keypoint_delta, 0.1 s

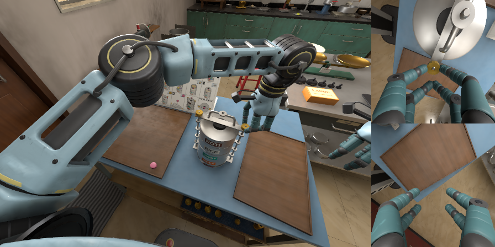R 441 350 197, 0 100 0, 85 0 53, 48, tips 19 -32 131, 19 32 131, -19 33 131, -19 -32 131. L 212 349 300, 0 100 0, 6 0 100, 18, tips 19 18 130, 19 -17 130, -19 -6 130, -19 4 131. Base. Head 16 48. Camera 582, 0 75 67, 100 0 0

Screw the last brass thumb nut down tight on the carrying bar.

R500500500496500497504500502t500500500i500500500m500501500r500500500 L500500497501499487498499517t500477489i500535479m500533476r500466474 B500500500
